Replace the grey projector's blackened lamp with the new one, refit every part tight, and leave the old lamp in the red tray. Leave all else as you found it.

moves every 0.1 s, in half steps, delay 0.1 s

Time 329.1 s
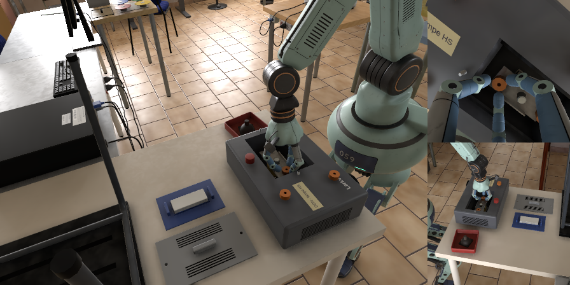C540 R539644390509598482455520587028t500477646i519511646m481511647e587519420

R499508497500392500500t500505500i496498500m504497500
R499508497500414500500
R499508497500440500500m505497500
R501504498500470500500t500500501i496498500m505498500
Rt500500499m501500500
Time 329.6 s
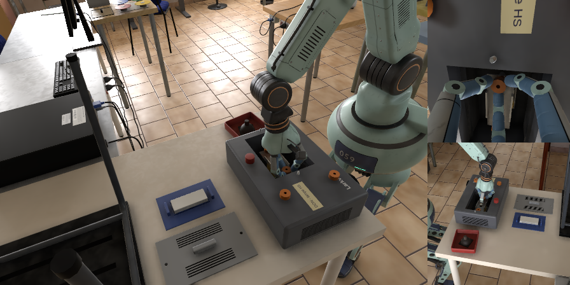C540 R538646390521598498403521510022t500481647i516509646m483509647e581523416

R500500500500506500500t500503499i498499499m504498498
R500502500500520500500t500508496i493496496m509495495
R499502502500548500500t500509496i491495495m511494494
R501500503500576500500
R501500503500596500500t500508497
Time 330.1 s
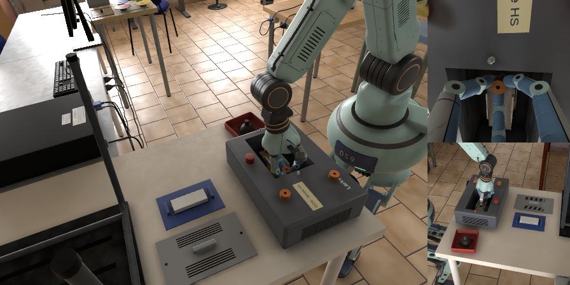C540 R538647390520598495405521524020t500481646i516508646m485509646e582522416

R501500503500610500500t500508497i490497495m510492495
R503498503500614500500t500509496i488496494m511491494
R503498503500616500500t500510496i487496494m512490493
R504500501500616500500i486495493m513490492
R504500501500614500500
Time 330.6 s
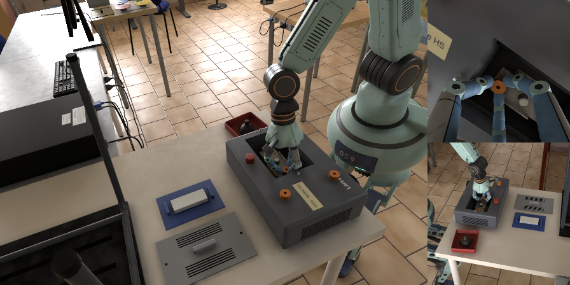C540 R539647390506598481471520593019t500482646i515507646m485509646e588519421

R504498501500608500500
R504498499500600500500i487496494
R503500499500580500500
R503500499500556500500
R503498499500530500500t500509496i489497495m511491494
